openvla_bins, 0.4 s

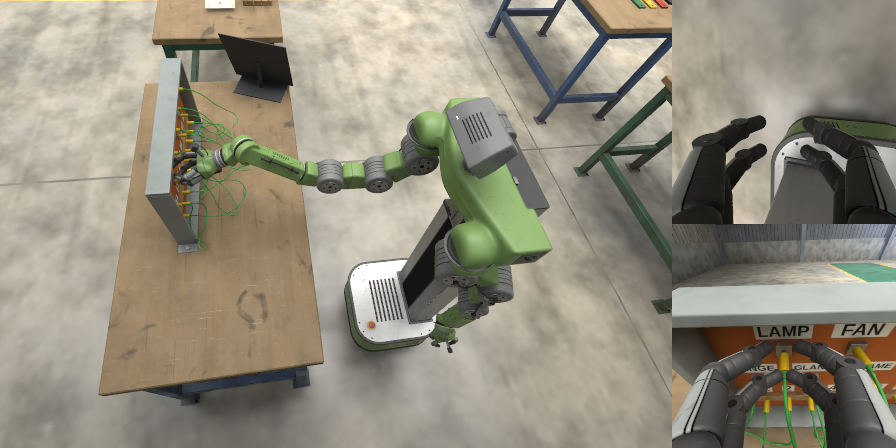R -525 -167 1194, -94 27 19, -15 -87 48, 22, tips 18 -19 147, 18 19 147, -18 10 144, -18 -9 144. L 504 547 1698, 21 54 81, -97 22 10, 40, tips 18 28 147, 18 -28 147, -18 -28 147, -18 28 147. Base. Camera 2112, 8 -49 -87

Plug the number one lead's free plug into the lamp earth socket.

123 128 126 128 128 128 44 128 128 128 128 128 128 128 128 128 128 128 128 128 128 128 128 128 128 82 128 128 128 128 128 128 128 128 128 128 128 128 128 128 128
